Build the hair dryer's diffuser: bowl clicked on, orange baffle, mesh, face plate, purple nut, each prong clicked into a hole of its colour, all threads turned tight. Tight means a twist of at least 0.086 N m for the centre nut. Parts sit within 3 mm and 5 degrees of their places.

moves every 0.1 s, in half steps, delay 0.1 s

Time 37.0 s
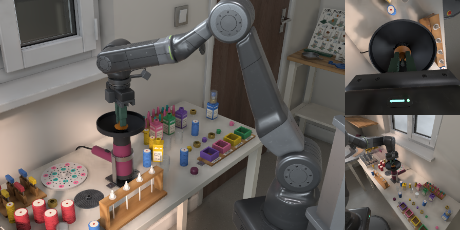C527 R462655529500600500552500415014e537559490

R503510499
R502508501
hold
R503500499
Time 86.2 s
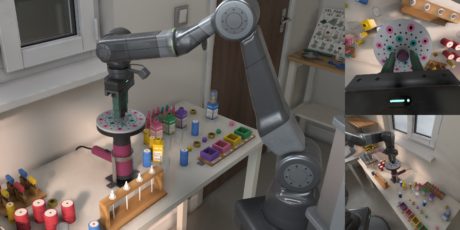C527 R462646529500600500476500403036e540557489

R502500501500390500500
R503500499500388500500
R501498498500388500500
R501498498500390500500
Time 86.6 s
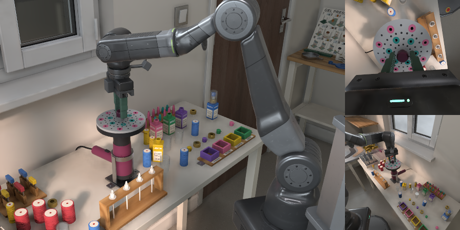C527 R462647529500600500556500417036e540557489

R502498501500390500500
R502498501500388500500
R503498499500388500500
R503500499500390500500
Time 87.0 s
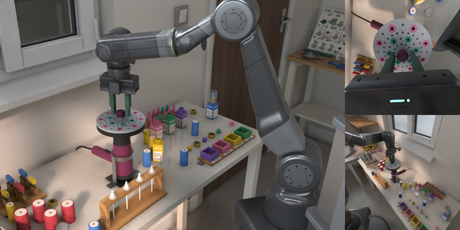C527 R461646529500600500599500486036e539557489

R503500499500390500500
R503498499500388500500
R503498499500388500500
R503498499499400502500
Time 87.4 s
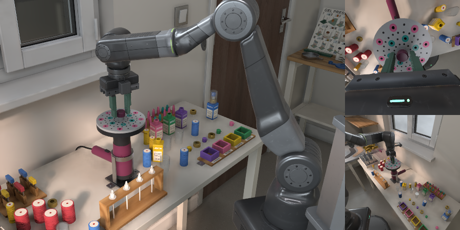C527 R462647529500600500577500564036e539558489

R502498501499440502500
R502498501500480500500
hold
hold
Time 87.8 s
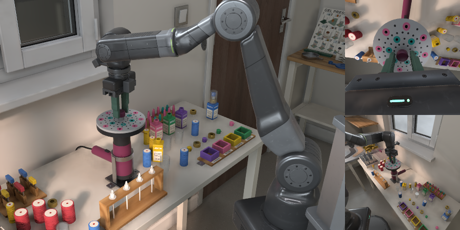C527 R461647529500600500548500588036e539558489

R503498499500500500488
hold
hold
hold
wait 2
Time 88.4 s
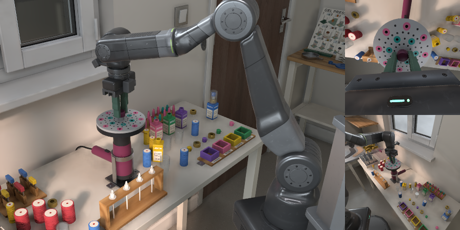C527 R461646529500600500548500588027e539558489

R503498499500512500500
R503500499500552500496
R503500499500590500500
R503500499500608500500
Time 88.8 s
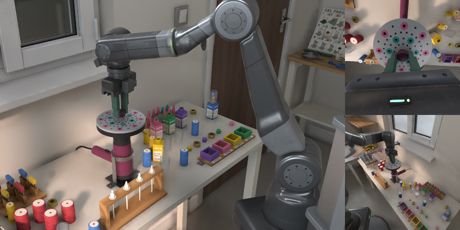C527 R461646529500600500562500578027e539558489

R503500499500610500500
R504500500500610500500
R504500502500612500500
R504500502500612500500
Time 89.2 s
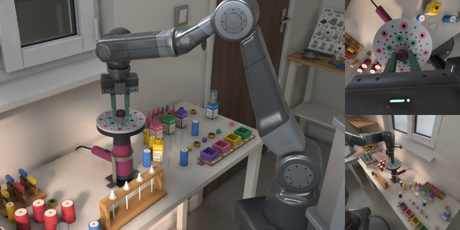C527 R461647529500600500600500508027e539557489

R503500499500610500500
R503500499500610500500
R504500500500612500500
R504500500500612500500
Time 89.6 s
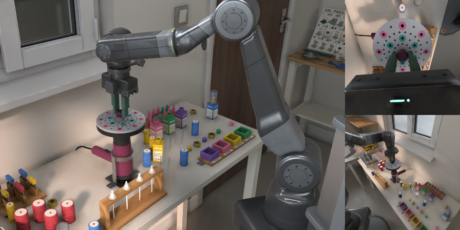C527 R461647529500600500573500431027e540557489

R504500500501612498500
R504500500501610498500
R504500500500610500500
R504500500500612500500
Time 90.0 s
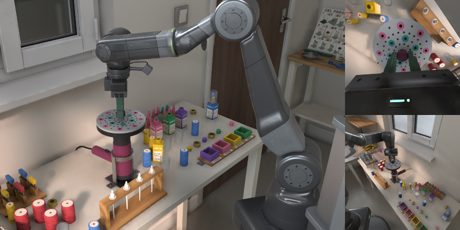C527 R461647529500600500498500400027e539557489

R504500500500612500500
R504500500500610500500
R504500500500610500500
R504500500500612500500
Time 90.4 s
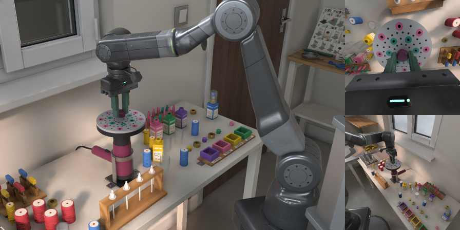C527 R461647529500600500424500435027e540557489

R504500500500612500500
R504500500500612500500
R504500500500612500500
R504500500500610500500
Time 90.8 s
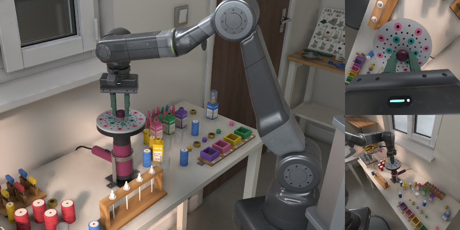C527 R461647529500600500401500513027e539557489

R503500499500610500500
R503500499500612500500
R503500499500612500500
R504500500500610500500
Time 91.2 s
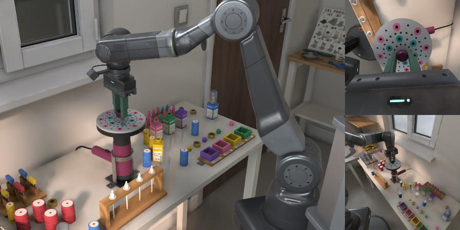C527 R461647529500600500443500582027e539558489

R504500500500600500500
R504500500500560500500
R503500499500520500500
hold
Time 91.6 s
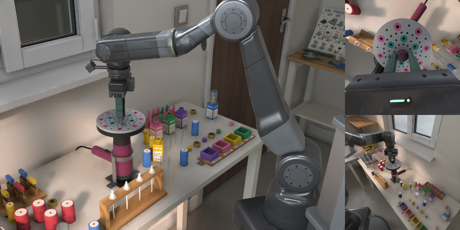C527 R461647529500600500506500600027e539557489

R503500499500500500500
hold
R504500500500500500510
R504500500500500500509
hold
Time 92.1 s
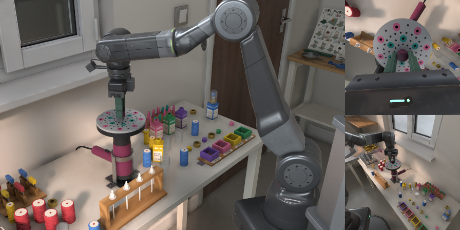C527 R462647529500600500508500600028e539557489

R502498501
R500496500500488500500
R503498499500448500500
R503498499500410500500
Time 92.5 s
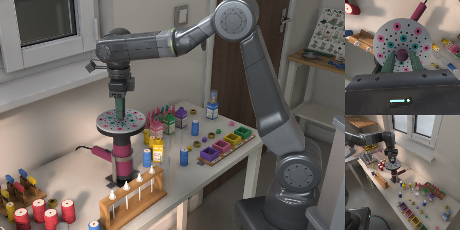C527 R462647529500600500499500600036e539558489

R503498499500392500500
R502500501500390500500
R502500501500390500500
R503498499500388500500
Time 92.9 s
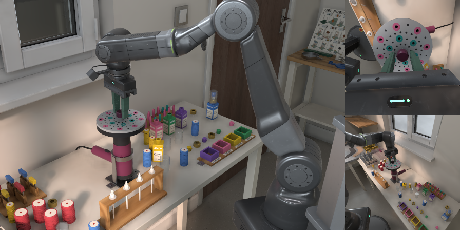C527 R462647529500600500428500570036e539558489

R503498499500388500500
R503498499500390500500
R502498501498390499500
R502498501498388499500
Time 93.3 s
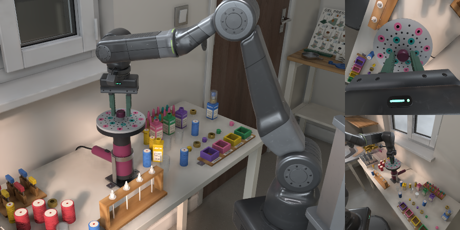C527 R462647529500600500400500493036e539557489

R503500499500388500500
R503498499500390500500
R503498499500390500500
R502500501500390500500
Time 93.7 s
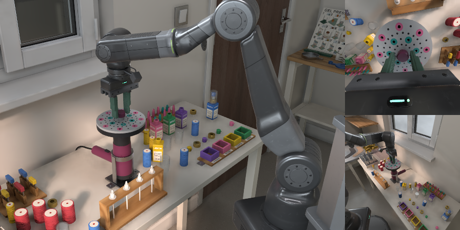C527 R462647529500600500438500422036e539557489

R503498499500388500500
R503498499500388500500
R503498499500390500500
R500498500500390500500
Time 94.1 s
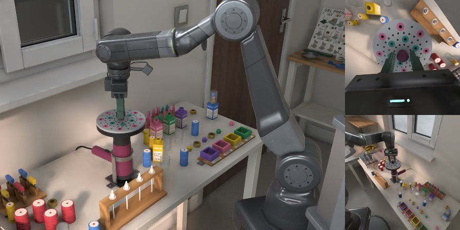C527 R462647529500600500517500401036e539557489

R500498500500388500500
R503500499500388500500
R503500499500390500500
R503498499500390500500
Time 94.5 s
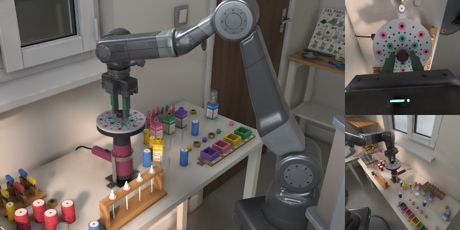C527 R462647529500600500584500446036e539558489

R503498499500388500500
R503498499500388500500
R503498499500390500500
R502498501500390500500
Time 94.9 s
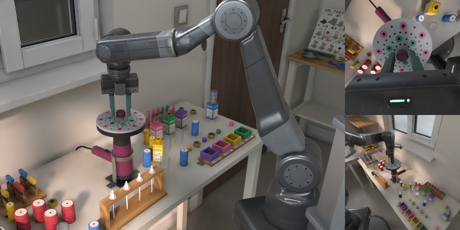C527 R462647529500600500596500527036e539557489

R502498501500388500500
R503500499500400500500
R503500499500440500500
hold
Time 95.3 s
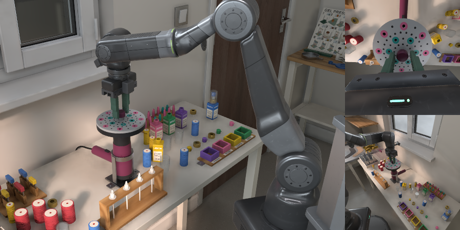C527 R462647529500600500552500585036e539558489

hold
R503498499499500502497
hold
hold
